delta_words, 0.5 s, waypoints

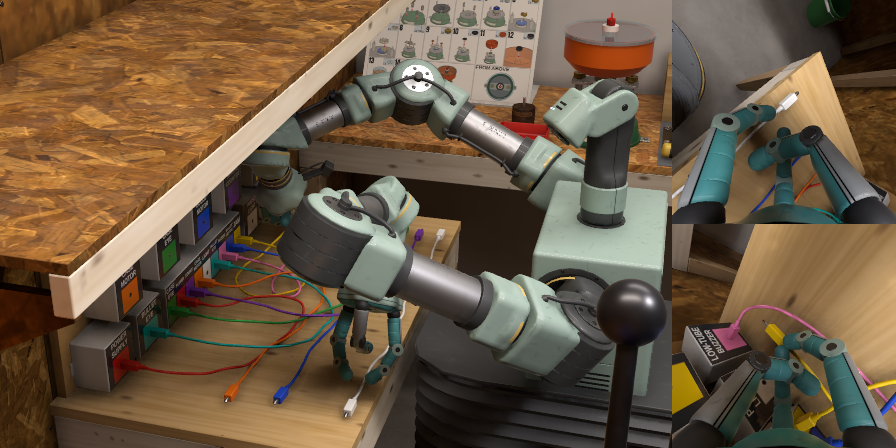R -91 805 1764, 14 81 57, -18 59 -79, 14, tips 0 28 101, 8 2 143, -8 2 143. L 22 803 1242, -18 81 -56, -25 -59 -77, 29, tips 0 -28 102, 17 -10 146, -17 -10 146. Base. Camera 846, 0 42 91, 100 1 0

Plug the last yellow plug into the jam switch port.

R right 19 up 56 away 16 ccw 36 close 14t500500501i492500496m509499495 L right 0 tipaway 0 open 1t500500500i500500500m500500500 B500500500
